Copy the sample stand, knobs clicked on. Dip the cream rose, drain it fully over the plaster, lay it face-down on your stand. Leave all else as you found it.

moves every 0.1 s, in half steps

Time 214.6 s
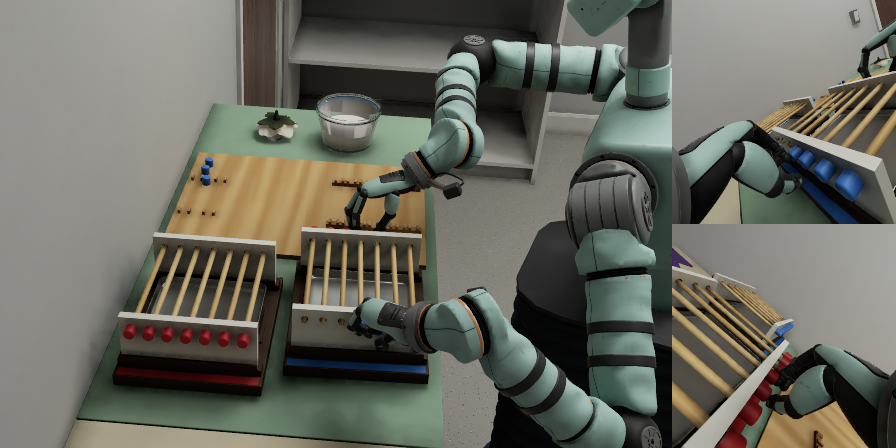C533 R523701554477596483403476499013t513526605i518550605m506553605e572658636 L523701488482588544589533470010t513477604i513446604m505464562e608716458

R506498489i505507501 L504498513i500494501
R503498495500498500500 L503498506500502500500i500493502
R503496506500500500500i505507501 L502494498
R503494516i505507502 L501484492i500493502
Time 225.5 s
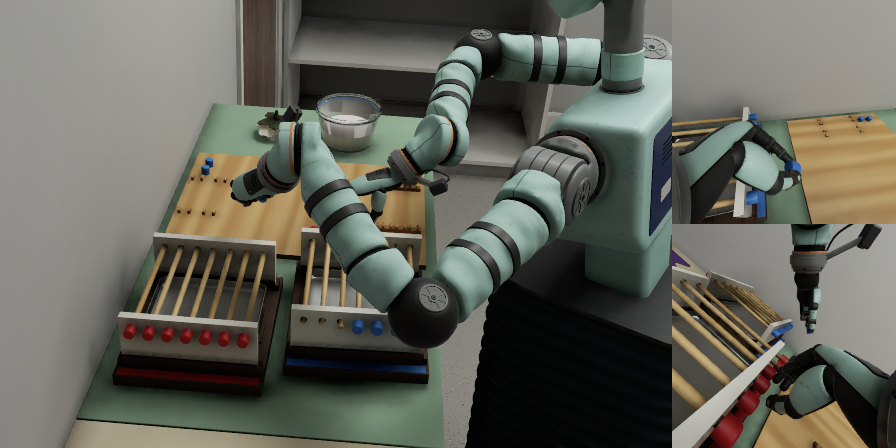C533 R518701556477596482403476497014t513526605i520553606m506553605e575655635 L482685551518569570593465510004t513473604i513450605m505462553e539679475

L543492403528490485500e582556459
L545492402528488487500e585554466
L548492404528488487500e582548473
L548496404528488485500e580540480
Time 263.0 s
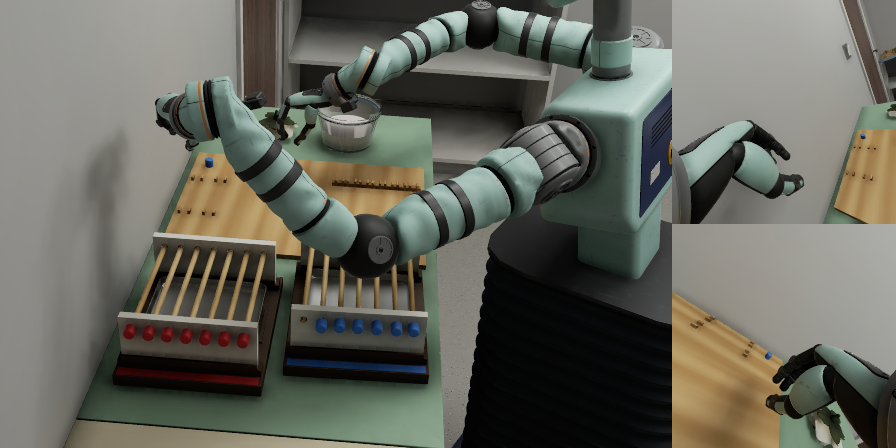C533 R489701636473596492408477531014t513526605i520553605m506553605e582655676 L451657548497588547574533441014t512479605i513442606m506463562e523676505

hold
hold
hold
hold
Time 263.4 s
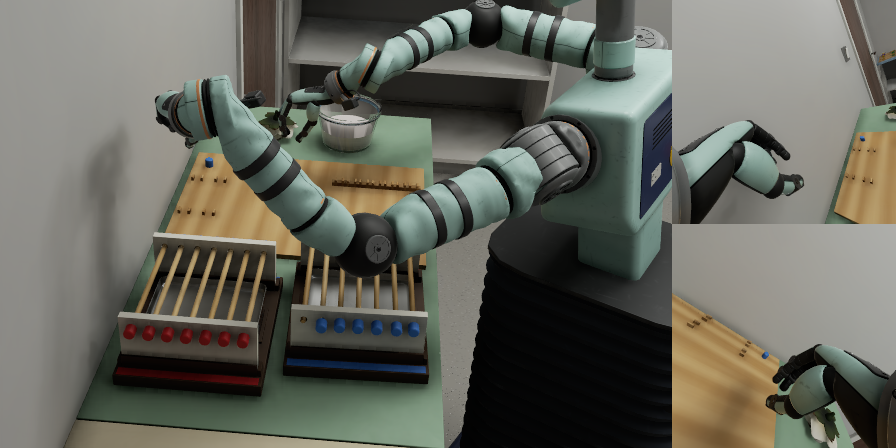C533 R490700635472596493408476532014t513526605i520553605m506553605e583655678 L451656547497588548573534441014t512479605i513442606m506463562e521676508

hold
hold
hold
hold
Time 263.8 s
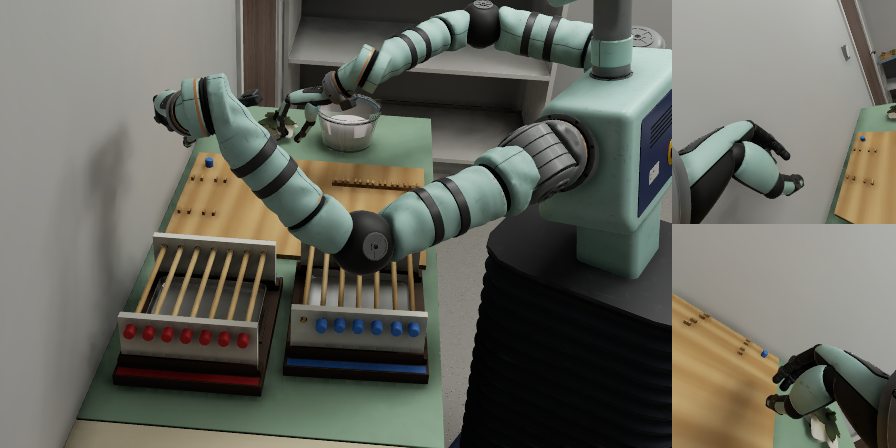C533 R489700637473596492408477532014t513526605i520553605m506553605e583656678 L450657548497588547573534441014t512479605i513442606m506463562e521676508

hold
hold
R521498504 L504486520498496498500
R540498505 L501474540493492497500
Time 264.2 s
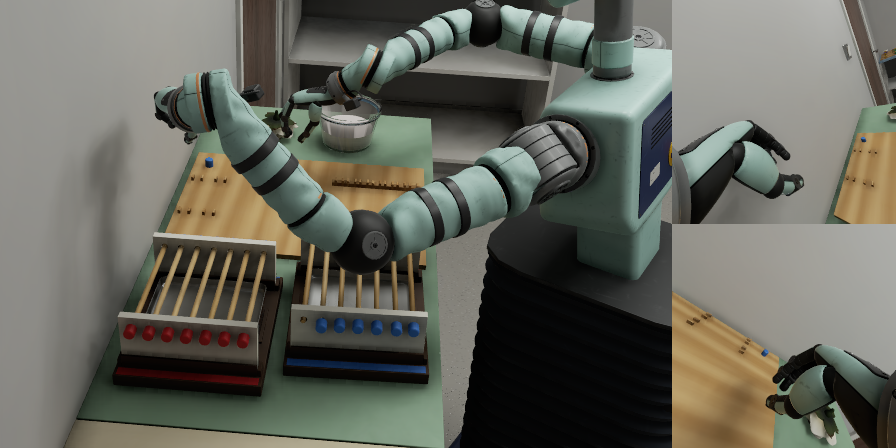C533 R492700636473596492408476532014t513526605i520553605m506553605e583656679 L450655551497589546575532442014t512479605i513442606m506463562e520675509

R556496506 L503464562491488497500
R566496504 L504462581489484498500
R558496504 L504474591487482496500
R541498503 L501488597487480494500e475478551
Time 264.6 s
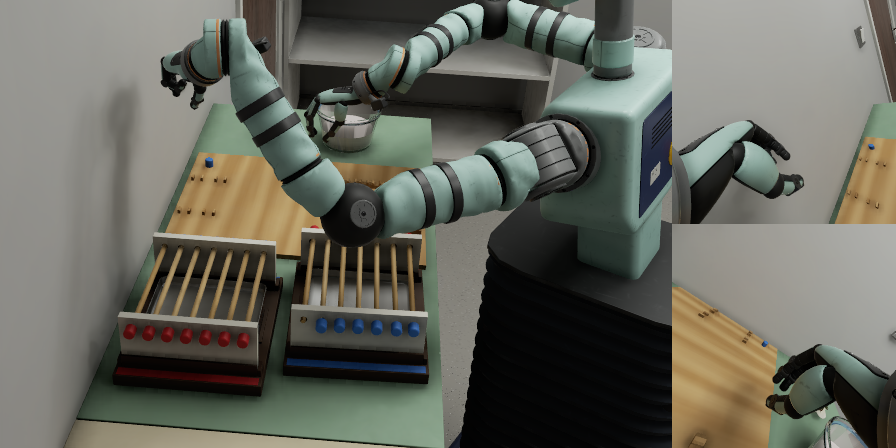C533 R504700637472596492408476532014t513526605i520553605m506553605e588655688 L450650569495593537583524449014t512479605i513442606m506463562e517668514

R520498500 L499506598487480494500e475490562
R506498501 L501522597487480494500
L503532593487480496500
L502540591487480496500
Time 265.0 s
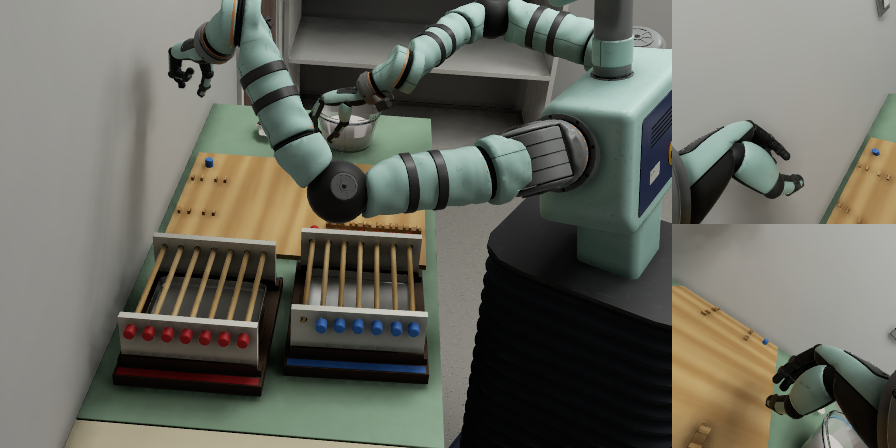C533 R505700638473596492408476532014t513526605i520553605m506553605e589654689 L450656589495597525591515461014t512479605i513442606m506463562e512666527

L502544587489482496500
L503548585489484496500
L503552583489484496500
L502556579489484496500
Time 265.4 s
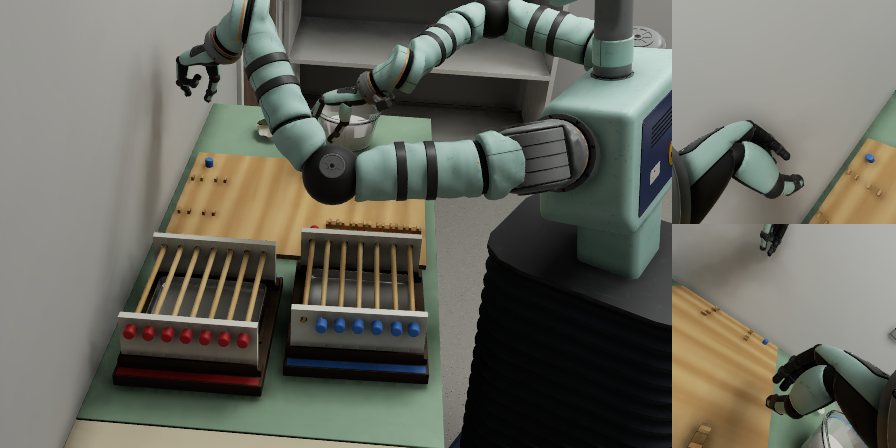C533 R505700638473596492408476532014t513526605i520553605m506553605e589654689 L449668608496599516596509472014t512479605i513442606m506463562e509667541

L501560575489484498500
L503566571489486498500
L502570565491486497500
L503574560493488497500
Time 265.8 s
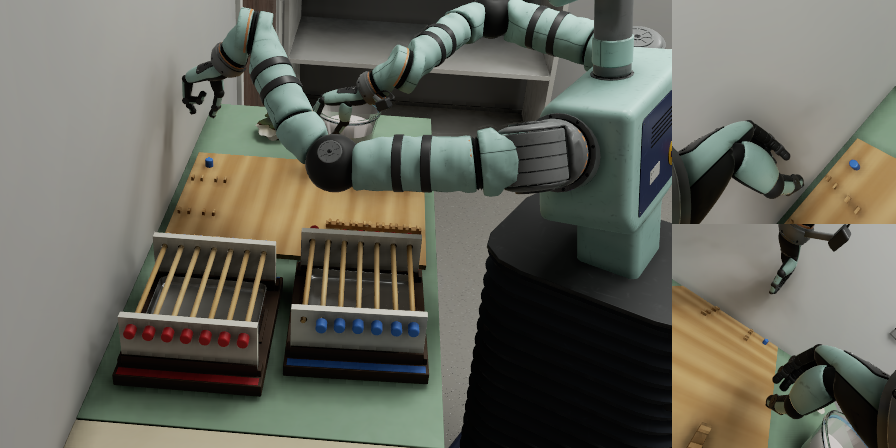C533 R505700638473596492408476532014t513526605i520553605m506553605e589654689 L449685623497600508598504483014t512479605i513442606m506463562e510671556

L504576556493490497500
L503580552491488497500
L502576546494490499500
L502568542496492499500
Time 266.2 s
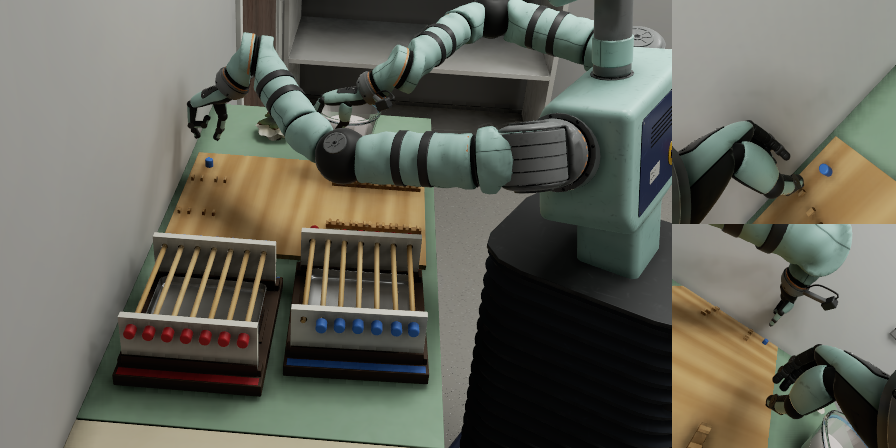C533 R505700638473596492408476532014t513526605i520553605m506553605e589654689 L449703634499600502600501490014t512479605i513442606m506463562e514674569

L502552532496494499500
L504534520496496501500
L503514508
hold
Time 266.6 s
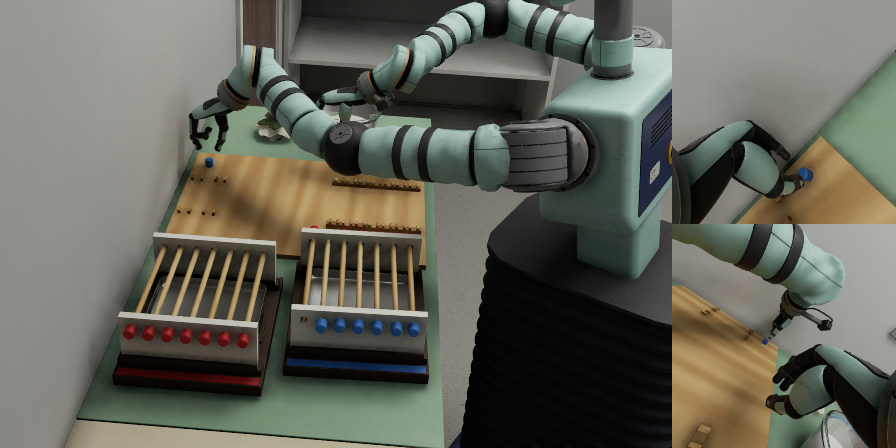C533 R505700638473596492408476532014t513526605i520553605m506553605e589654689 L448710639500600500600500493014t512479605i513442606m506463562e517675577

hold
hold
hold
L506512499500498498500
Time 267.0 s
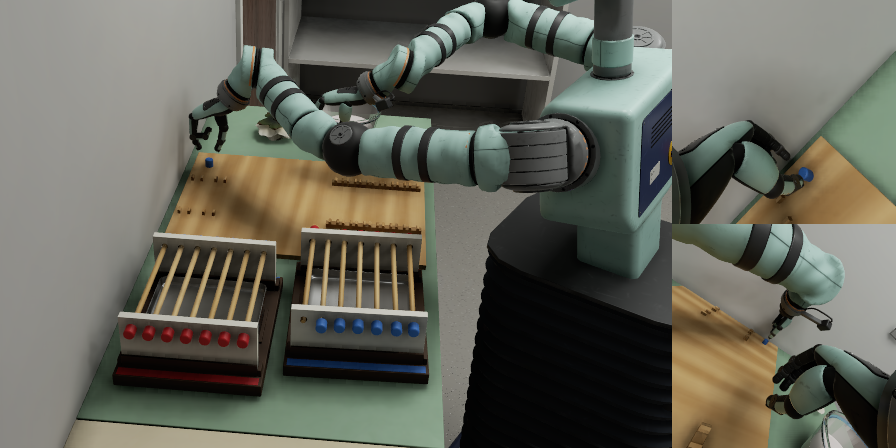C533 R505700638473596492408476532014t513526605i520553605m506553605e589654689 L448710638500600500600500493014t512479605i513442606m506463562e517675577

L506528497
L506530497502500500500
L506524497
L504512497
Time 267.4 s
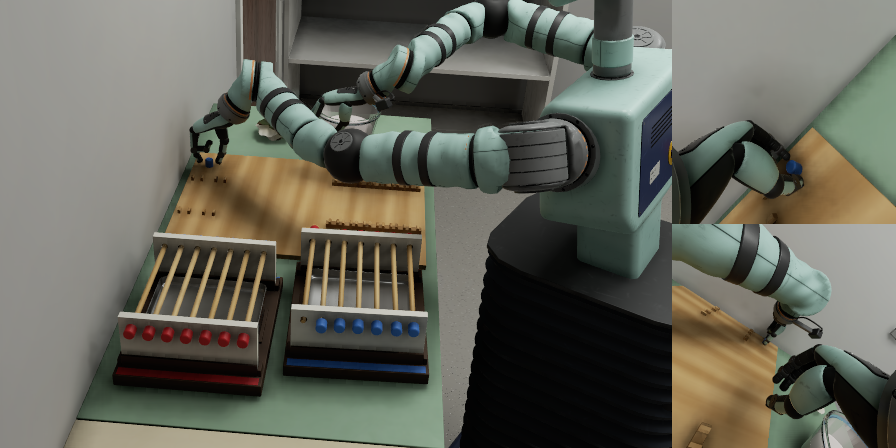C533 R505700638473596492408476532014t513526605i520553605m506553605e589654689 L449717638500600500600500493014t512479605i513442606m506463562e517678576

L504500499
hold
Lt501497500i500504500
Lt500495500i500506500
hold
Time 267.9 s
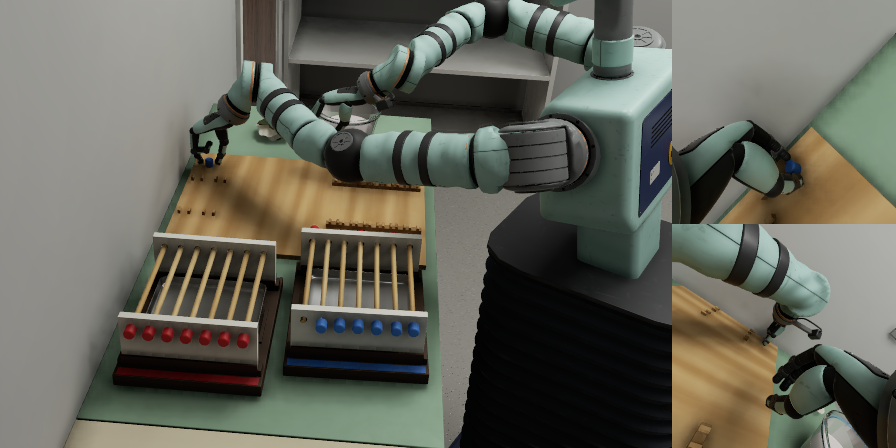C533 R505700638473596492408476532014t513526605i520553605m506553605e589654689 L449717638500600500600500493010t513477605i513445606m506463562e517678576

Lt500495500i500506500
Lt500495500i500506500
Lt500499500i500503500
Lt500495498i501506498
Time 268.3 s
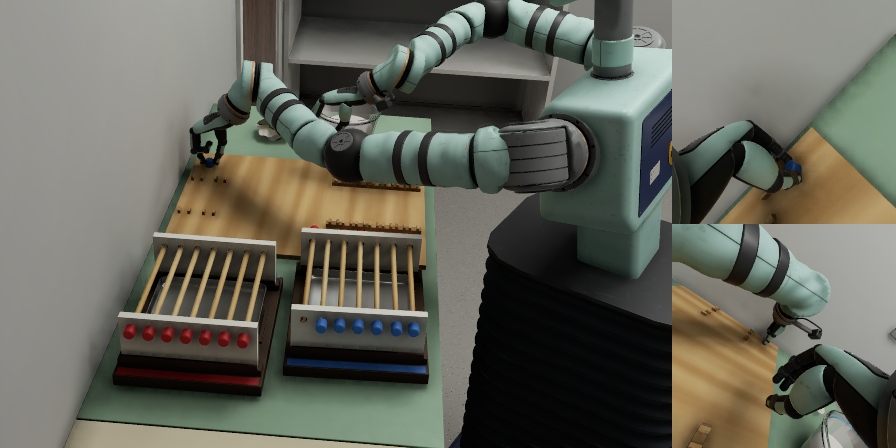C533 R505700638473596492408476532014t513526605i520553605m506553605e589654689 L449717638500600500600500493005t513474605i513448606m506463562e517678576

Lt501490497i502510496m500500498
Lt501487495i502512495m500500497
hold
Lt502486496i502512496m500500497
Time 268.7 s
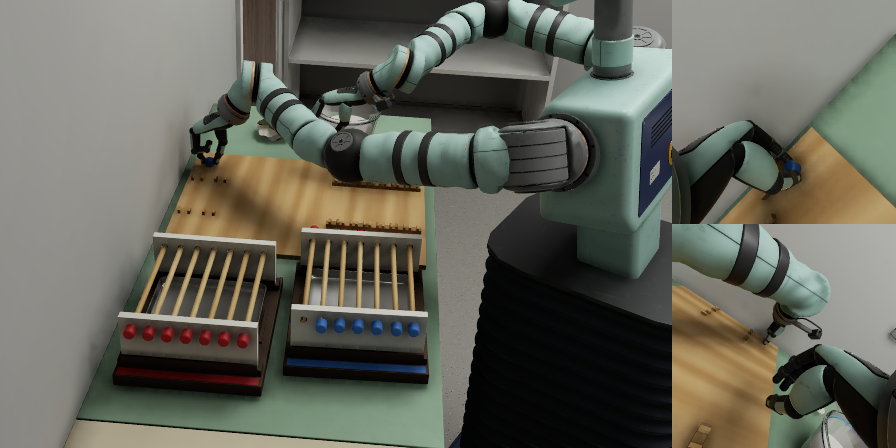C533 R505700638473596492408476532014t513526605i520553605m506553605e589654689 L448717638500600500600500493004t512473604i513450605m506463559e517678576

hold
Lm500500497
L504494499
L506478499
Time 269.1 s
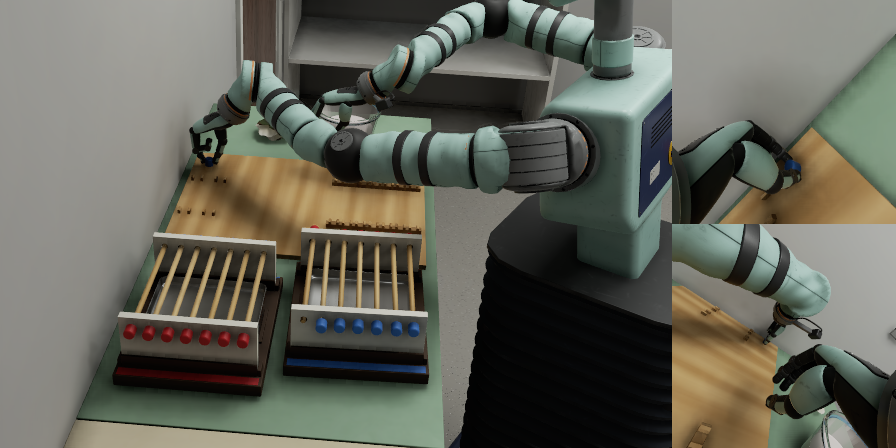C533 R505700638473596492408476532014t513526605i520553605m506553605e589654689 L449716638500600500600500493004t513472604i513449606m506463556e517678576

L508458497t501488496m500500498
L511440494
L518428489
L525418483m500500498
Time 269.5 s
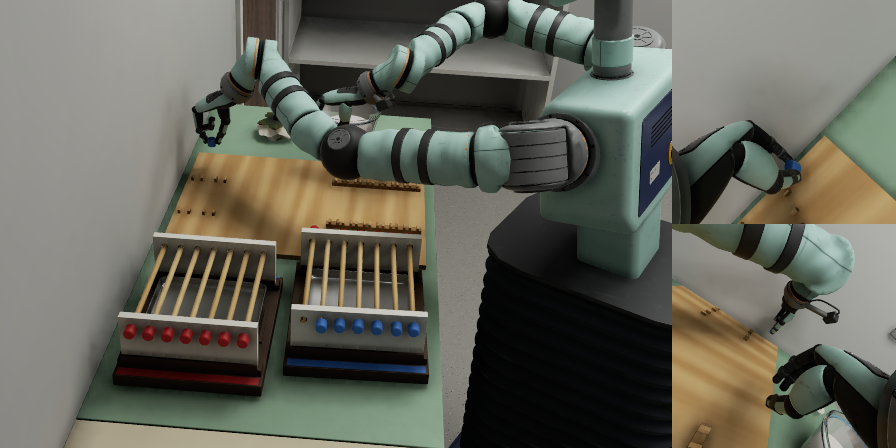C533 R505700638473596492408476532014t513526605i520553605m506553605e589654689 L451703637500600501600500493004t513472604i513450606m506463555e516675574

L533416478
L540426474e489488475
L544438472
L537454477
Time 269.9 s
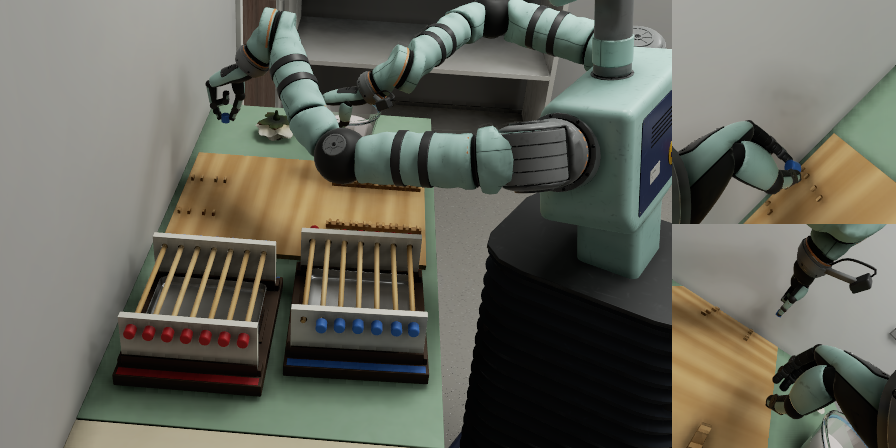C533 R505700638473596492408476532014t513526605i520553605m506553605e589654689 L459688631500600501600500493004t513472604i513450605m506463553e513674568

L526468485
L515482493
L508494497
hold
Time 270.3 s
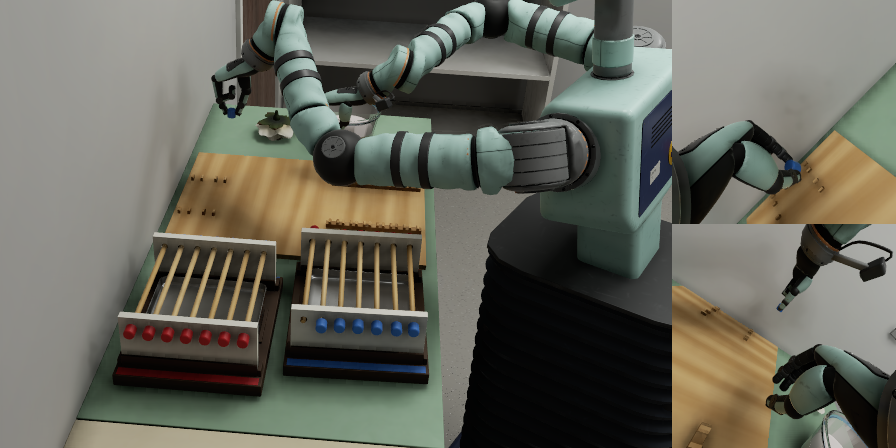C533 R505700638473596492408476532014t513526605i520553605m506553605e589654689 L461686630500600501600500493004t513472604i513450605m506463553e513674567

hold
B500500501
B497503509
B491508524
B486514540
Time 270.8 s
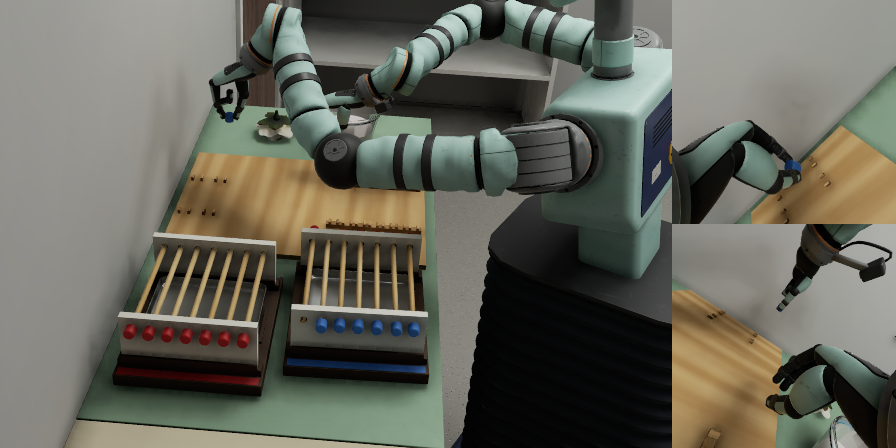C533 R504701632473596490407477529014t513526605i520553605m506553605e586654685 L460686623500600500600500497004t513472604i513450605m506463553e514674560

B481518553
B478520562
B477521564
B478520561
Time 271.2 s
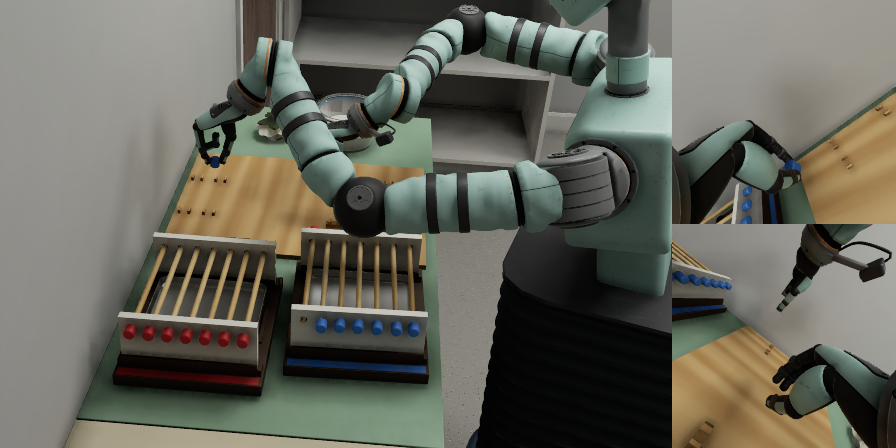C533 R501700593475596487403476511014t513526605i520553605m506553605e572654662 L459685576500600501599500515004t513472604i513450605m506463553e524674526

B481518554
B485514542
B491509527
hold
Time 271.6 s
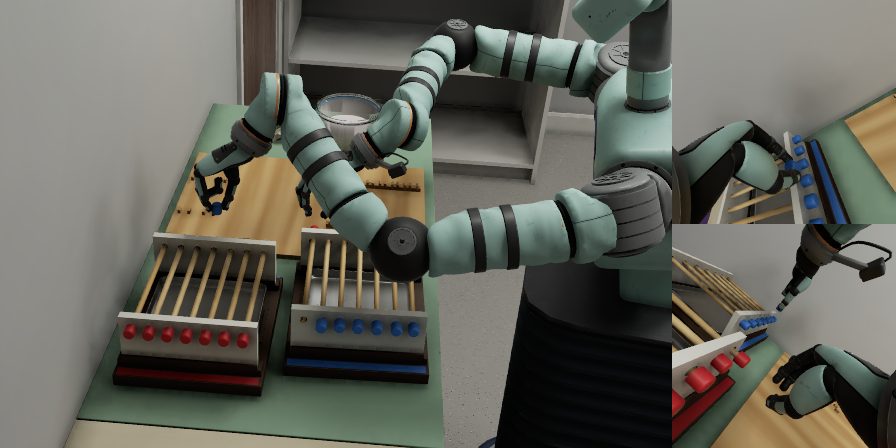C533 R503700566477596484403476498014t513526605i520553605m506553605e564654644 L464685543500600501596500528004t513472604i513450605m506463553e534674503

hold
hold
hold
hold
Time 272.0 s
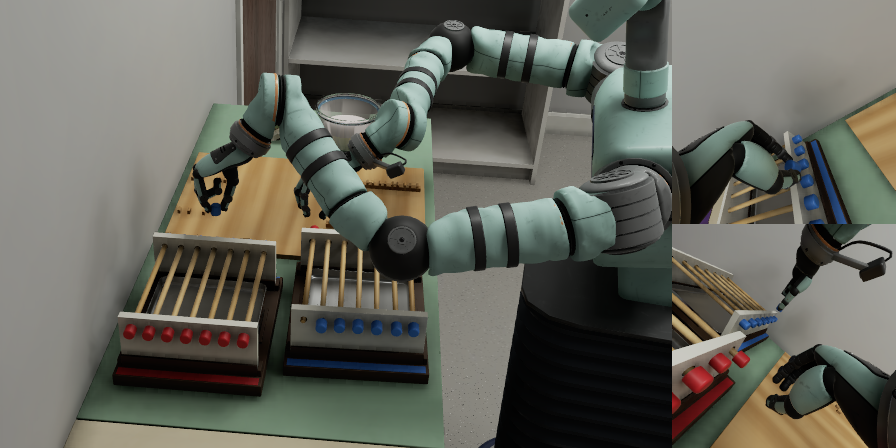C533 R502701567477596483403477498014t513526605i520553605m506553605e564654644 L464686545500600500596500528004t513472604i513450605m506463553e534674503

hold
R504496499
hold
hold
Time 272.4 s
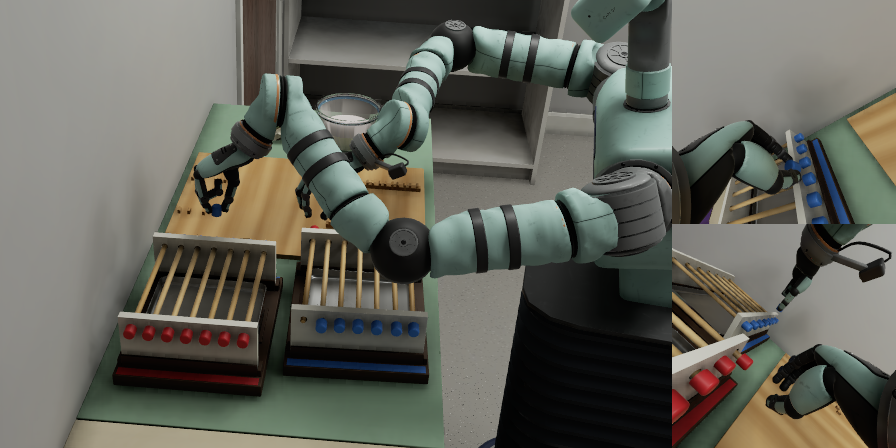C533 R503700567477596483403476498014t513526605i520553605m506553605e564654644 L464686544500600501596500528004t513472604i513450605m506463553e534674503

hold
Lt503488496m500499499
Le498480488
Le496460476
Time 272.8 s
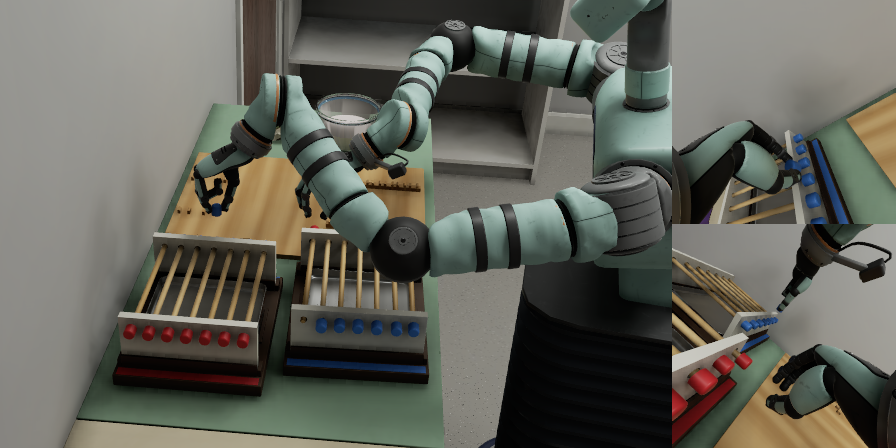C533 R503700567477596483403476498014t513526605i520553605m506553605e564654644 L464686544500600500596500528004t514472604i513450605m506462552e534672501

Le496454476
Le498454478
Le499458484
hold
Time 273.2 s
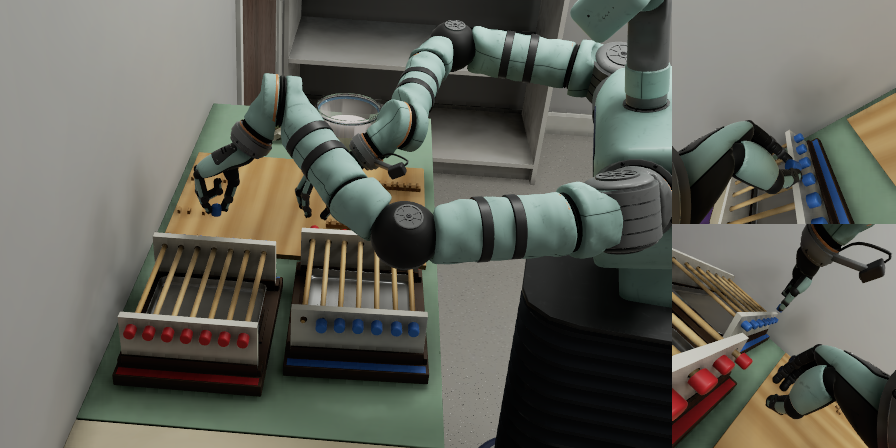C533 R503700567477596483403476498014t513526605i520553605m506553605e564654644 L464686544500600500596500528004t514472604i513450605m506462552e534662496

Lt500488496
hold
hold
R510498488 L509492492506498499500
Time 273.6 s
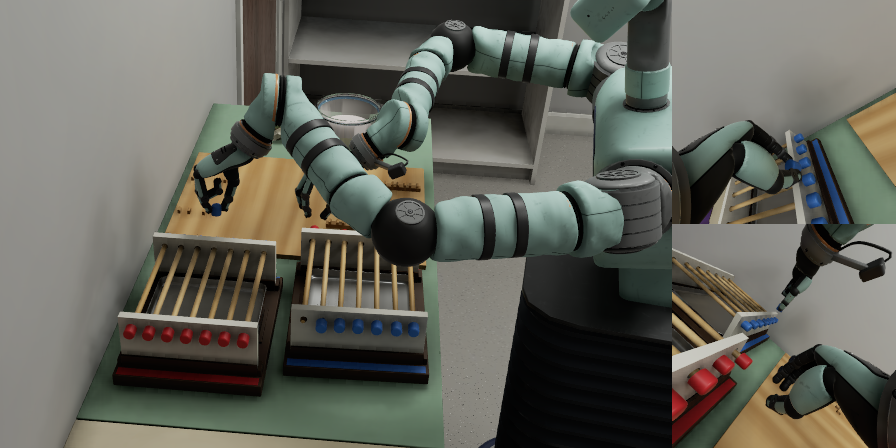C533 R503700567477596483403476498014t513526605i520553605m506553605e564654644 L464686544500600501596500528004t514472604i513450606m506462552e534662495

R515500473498498500500 L515486479514498498500
R514500465 L520478466521496494500
R510500464500498500500 L523476459527494493500
R506498468 L526476453531494492500
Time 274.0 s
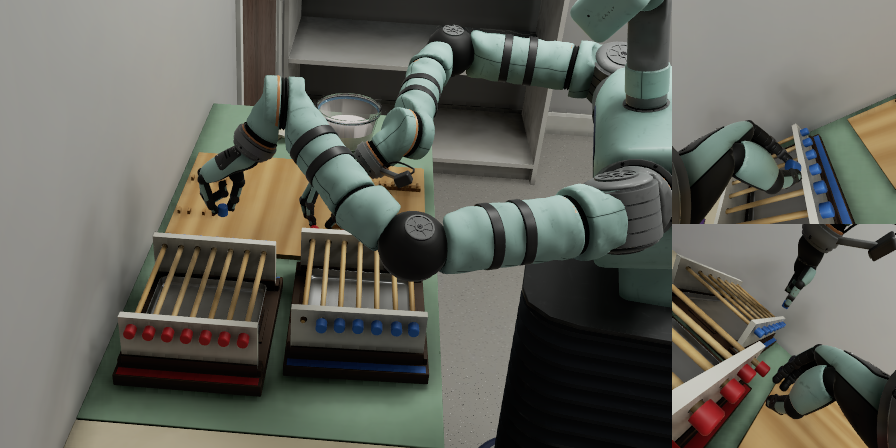C533 R505701560477596482403477497014t513526605i520553605m506553605e563655639 L468682538503599516595492531004t514472604i513450605m506462552e536662485

R504496475 L528480450533494490500
R502496487 L528484452533494490500
L528488452533492492500
L528492452533492492500
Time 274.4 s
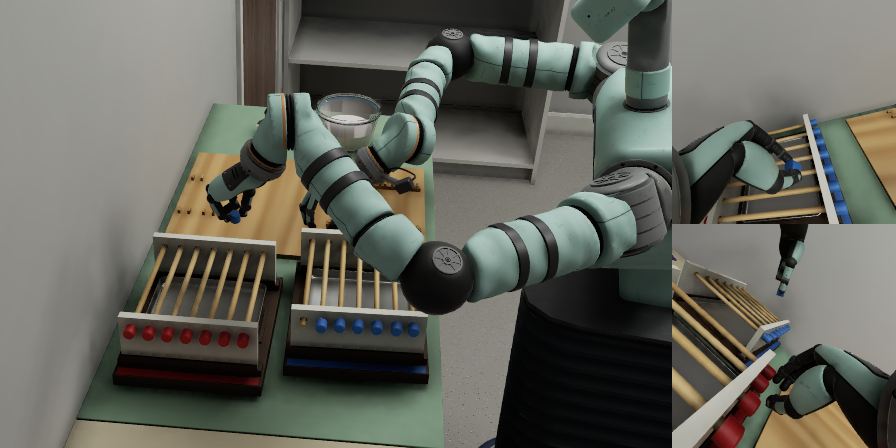C533 R505701556478596482403477497014t513526605i520553605m506553605e562656635 L473679527508591541592478532004t514472604i513450605m506462552e543663470

L530496452533494490500
L530500452533494490500
L528504452531494492500
L528506452531492492500
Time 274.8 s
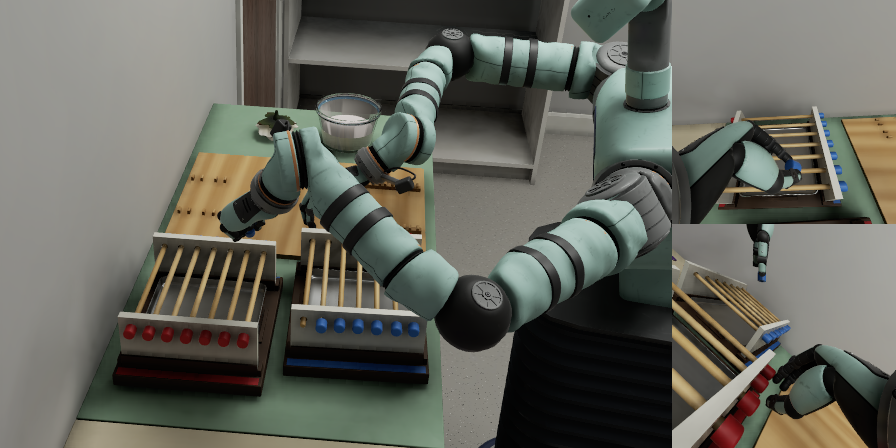C533 R505701556477596482403477497014t513526605i520553605m506553605e562656636 L479679517511577563589464529004t514472604i513450605m506462552e553666457

L530506452533494490500
L528508452533494492500
L528510452533492492500
L530512454533494490500
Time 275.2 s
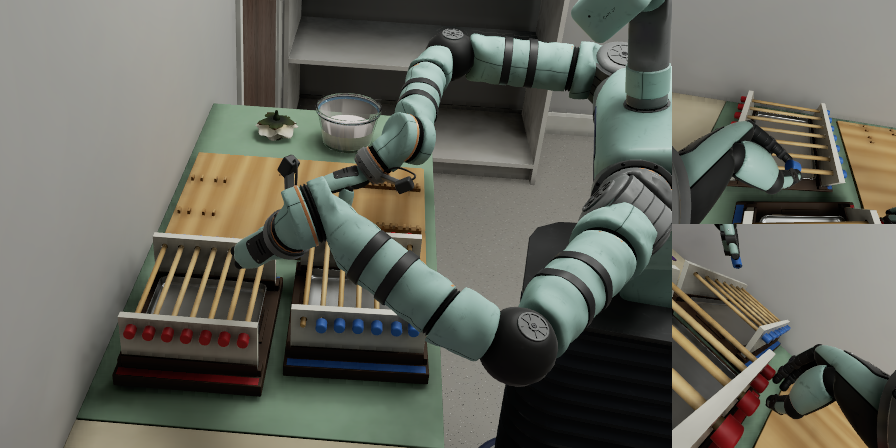C533 R505701556477596482403477497014t513526605i520553605m506553605e562656636 L485681507511558581585452523004t514472604i513450605m506462552e565669447

L530514454533494492500
L528518454531494492500
L529522456531494490500
L531526456533494490500
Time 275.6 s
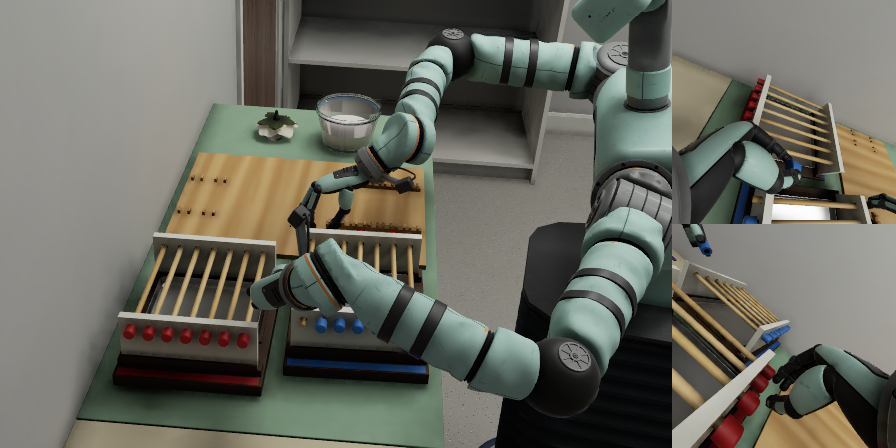C533 R505701556477596482403477497014t513526605i520553605m506553605e562656636 L491685497509535593580442514004t514472604i513450605m506462552e577675441

L530532454533494492500
L530538454533494492500
L529542458531494492500
L526542473527494493500
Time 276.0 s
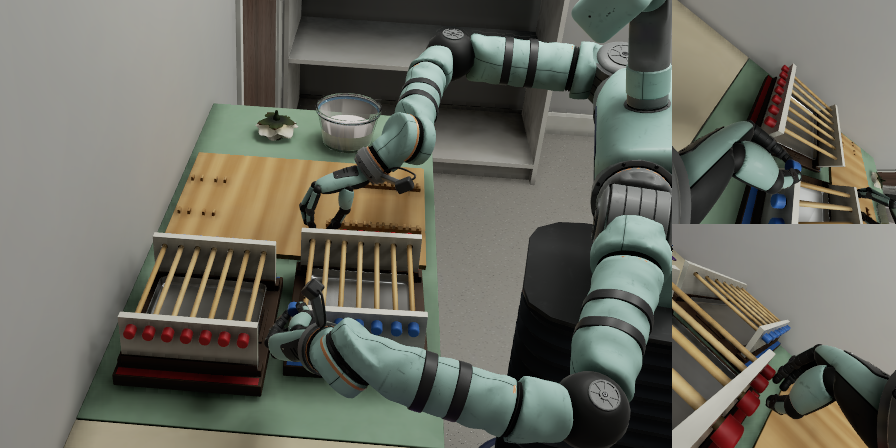C533 R505701556477596482403477497014t513526605i520553605m506553605e562656636 L497693486506510599576435502004t514472604i513450605m506462552e587686439

L520542488521496494500t500488496
L513534506512498498500
L506526519
L503512516
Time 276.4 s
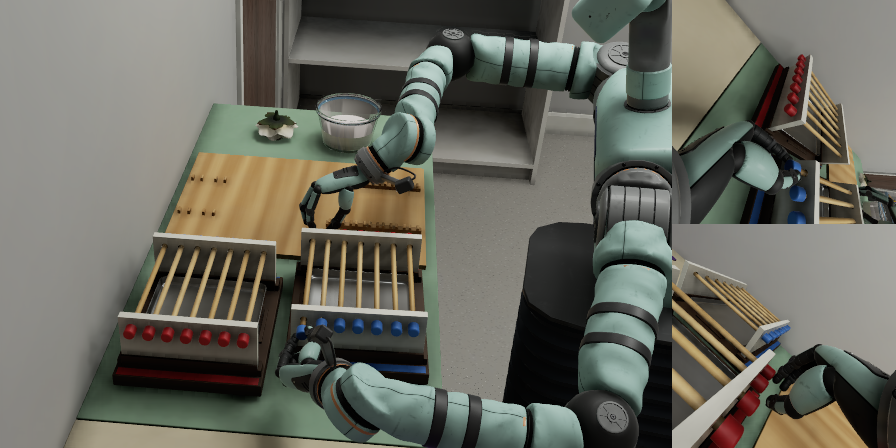C533 R505701556477596482403477497014t513526605i520553605m506553605e562656636 L500701486503499600574433497004t513472604i513450606m506462552e591694441

hold
hold
hold
hold
R504496499 L502498510500502500500
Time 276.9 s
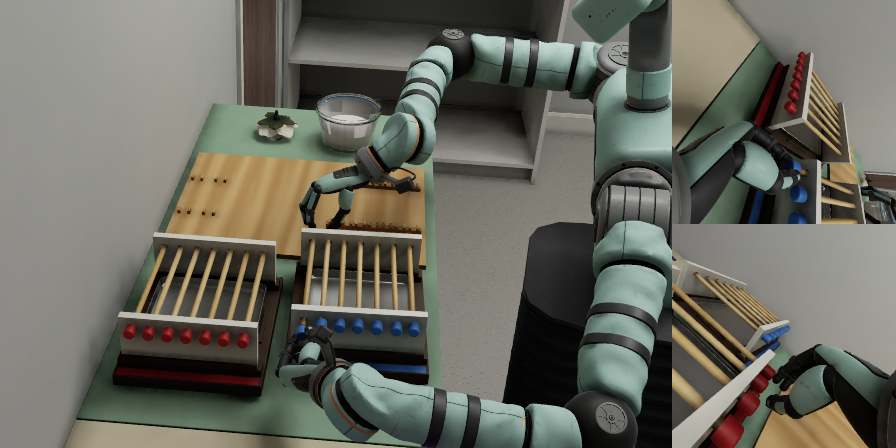C533 R505701556477596482403477497014t513526605i520553605m506553605e562656636 L500701487504499600574433497004t513472604i513450606m506462552e591694441

L503498518
L503496518500502500500
L503496516
hold
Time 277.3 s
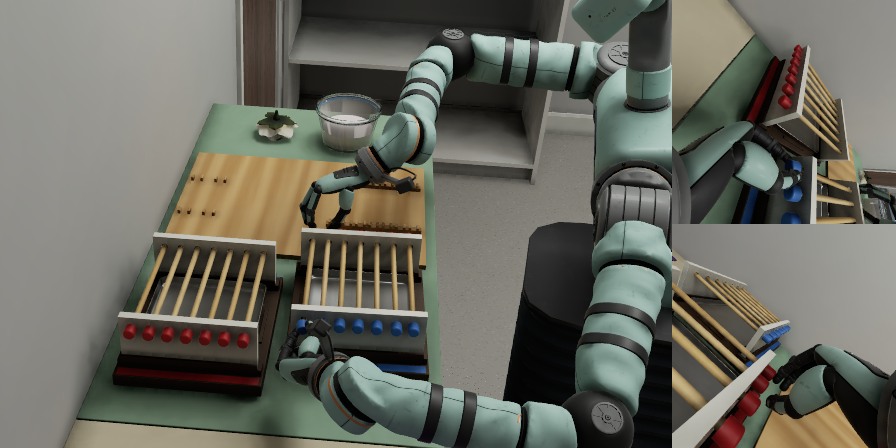C533 R505701556477596482403477497014t513526605i520553605m506553605e562656635 L500702490505499600574433496004t513473604i513450605m506462552e590694442

R502498500 L503496506
hold
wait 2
L503496504
L503496508
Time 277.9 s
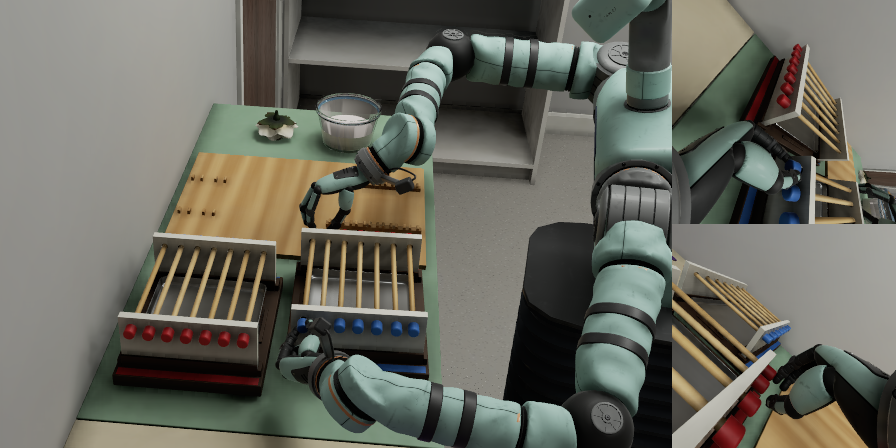C533 R505701556477596482403477497014t513526605i520552605m506553605e562656635 L500702491505499600574433496004t513473604i513450605m506462552e590695442

L503496508
Lt501491498i501510497
Lt500497499i500503499
Ri500501500 Lt500501500i500499500
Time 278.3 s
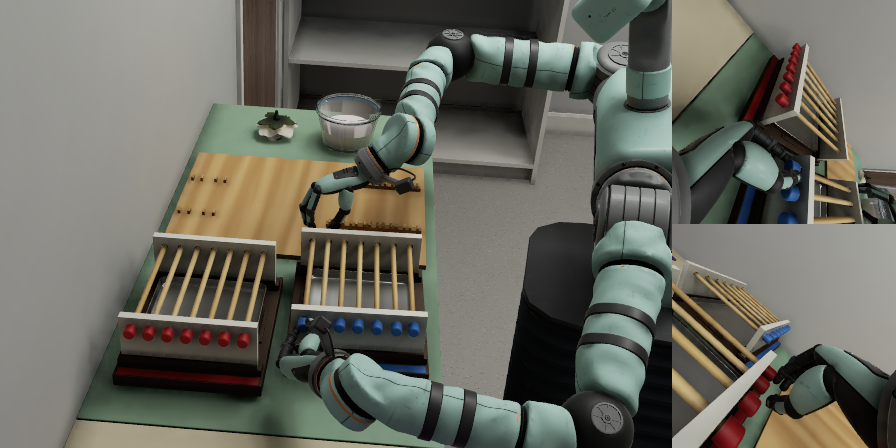C533 R505701556477596482403477497014t513526605i520552605m506553605e562656635 L500702491505499600574433496005t513473604i513450605m506462552e590695442

Lt500501500i500498500
Lt500502500i500498500
Lt500502500i500498500
Ri501501500 Lt500504500i500497500
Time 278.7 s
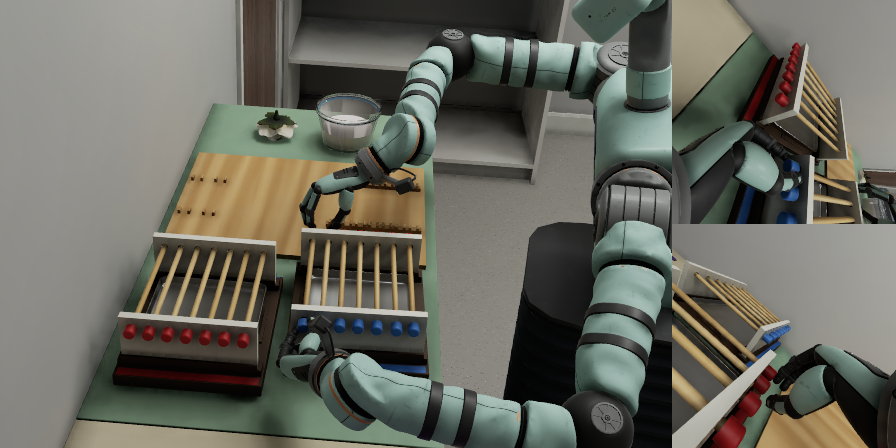C533 R505701556477596482403477497014t513526605i520553605m506553605e562656635 L500702492505499600574433496008t512476604i513447606m506462552e590695442

Lt500502500i500496500m500501502
Li500497500m500502506
Lm499501507
L502496498m499500507
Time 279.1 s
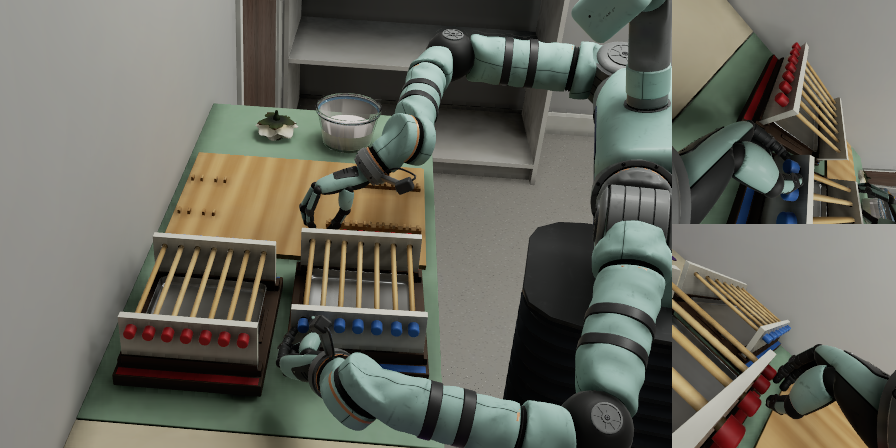C533 R505701556477596482403477497014t513526605i520553605m506553605e562656635 L500702492505499600574433496011t512477604i513444606m505464558e590695442

L503496481m500500502
L502496467m500500502
L501494473494504509500m500500502
L503494485485506517500
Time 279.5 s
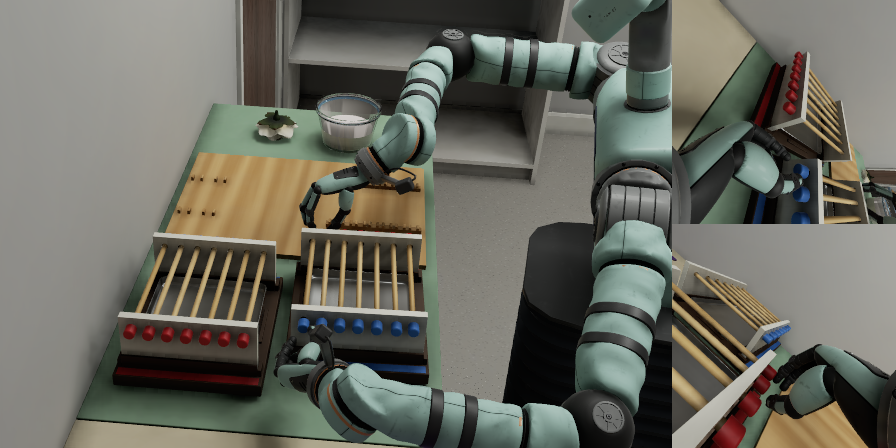C533 R505701556477596482403477497014t513526605i520553605m506553605e562656635 L500701486507503600577437497011t512477604i513443606m505464561e590694441

L505492493480508522500
L504492497478510524500m500500501
L504492501478510526500
Ri500500501 L504490501478510526500
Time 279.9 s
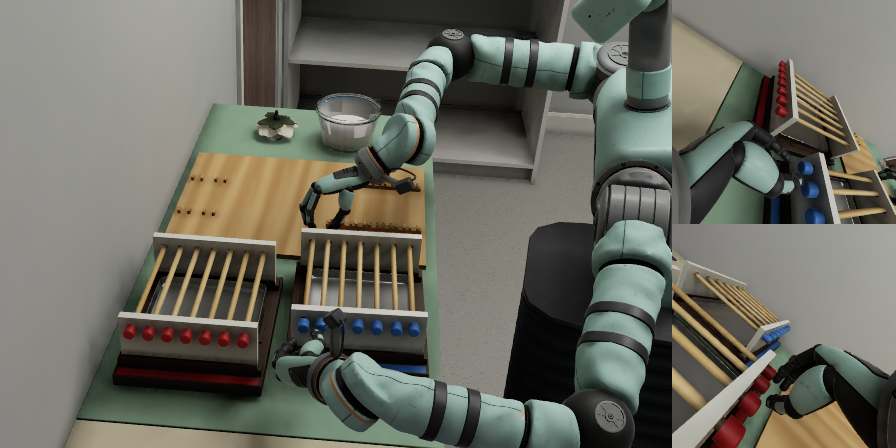C533 R505701556477596482403477497014t513526605i520553605m506553605e562656635 L500701485512521597588452500011t512477604i513443606m505464562e590693441

L506490499476510525500
L506492501476510525500
L506492501478510526500
L506492499478510526500
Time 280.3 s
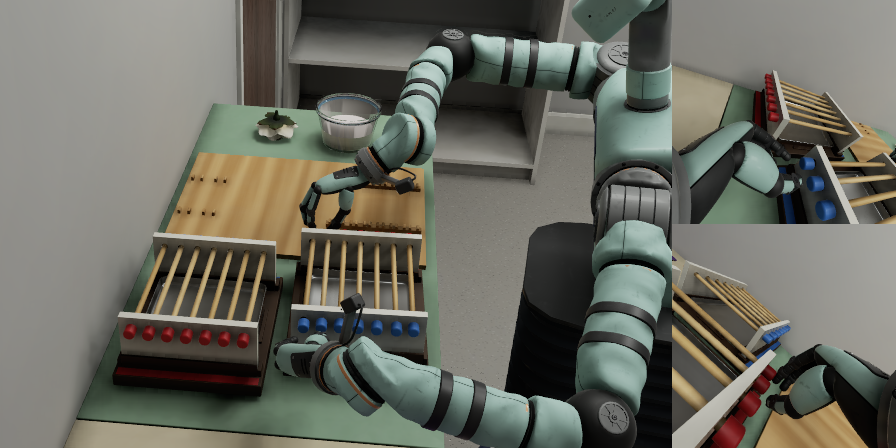C533 R505701556477596482403477497014t513526605i520553606m506553605e562656635 L501701484513541590596470500011t512477604i513443606m505464562e590693441

L506492501476512525500
L506492501476510525500
Ri500501499 L506492501476510527500e499512506
L506492501476510527500
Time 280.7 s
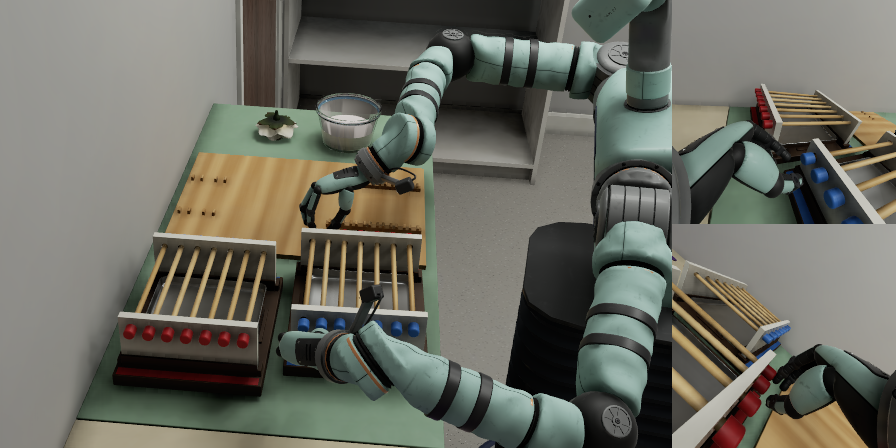C533 R505701556477596482403477497014t513526605i520552605m506553605e562656635 L502700484510559580599490496011t512477604i513443606m505464562e591695441

L506492501478510526500
L506492501478512524500
L507492503476512525500
L509492503476510527500
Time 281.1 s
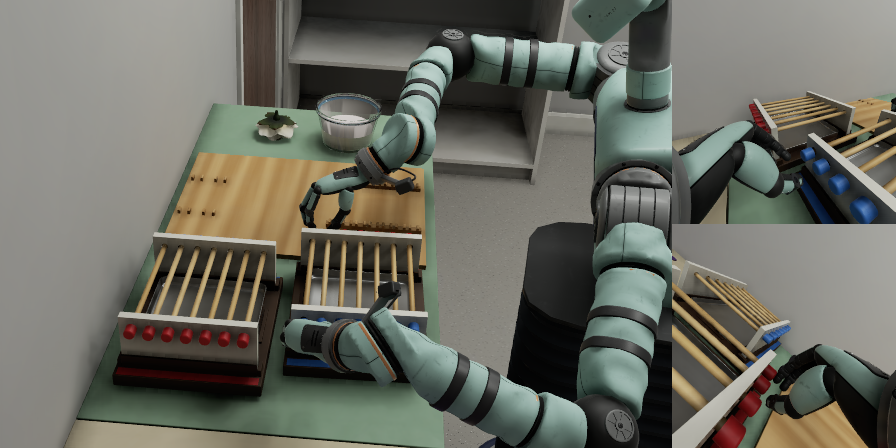C533 R505701556478596482403477497014t513526605i520553605m506553605e562656635 L502700484503574567599508487011t512477604i513443606m505464562e592696442

L508492501478510526500
L506494501478510524500
Ri500500501 L506494501478510524500
L509494503478510524500
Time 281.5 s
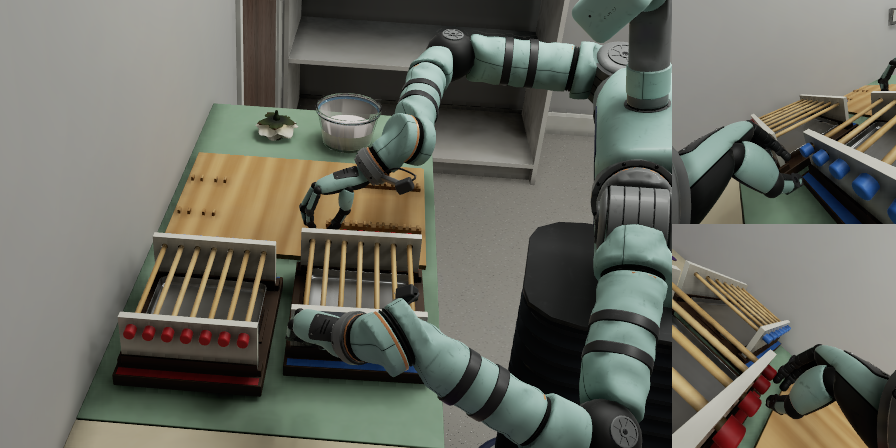C533 R505701556477596482403477497014t513526605i520553605m506553605e562656635 L503700483492584554594524477011t512477604i513443606m505464562e594699443

L509494504480510524500e502522512
L507496507482508522500
L505500515488506512500
L504504524495504505500
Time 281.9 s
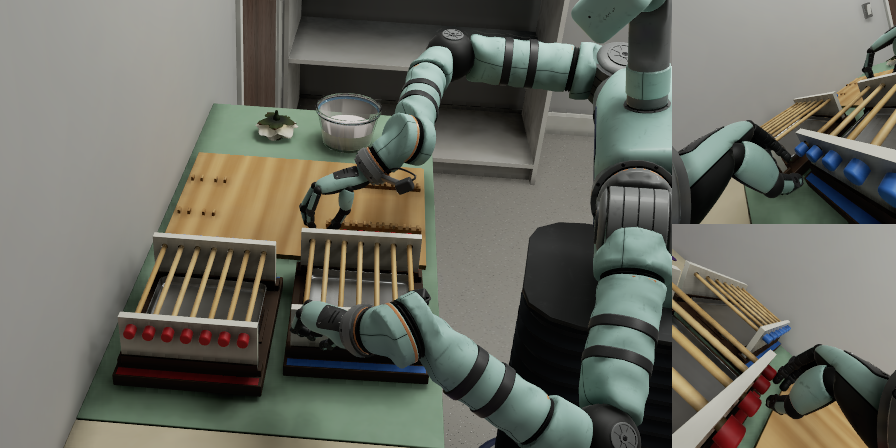C533 R505701556477596482403477497014t513526605i520553606m506553605e562656635 L504700485484588545589533469011t512477604i513443606m505464562e595703445

L503504518498500502500
hold
hold
hold
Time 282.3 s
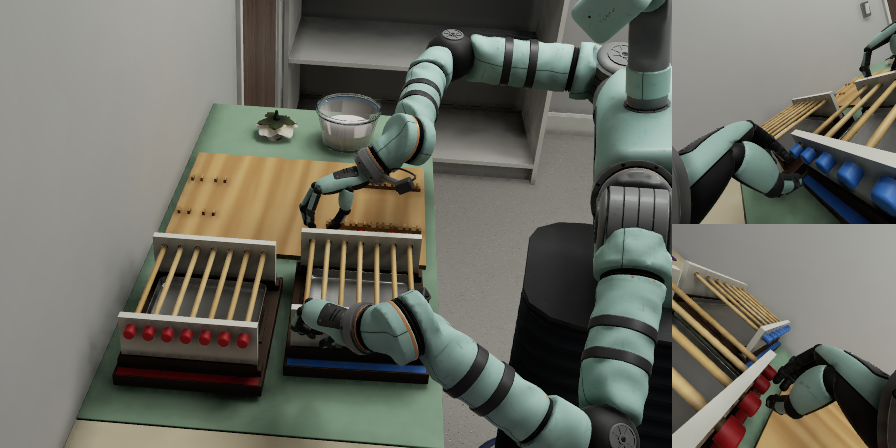C533 R505701556477596482403477497014t513526605i520553606m506553605e562656635 L504701487483588544589533469011t512477604i513443606m505464562e595704446

hold
Ri501501499
L503496504
R504496497 L503496508
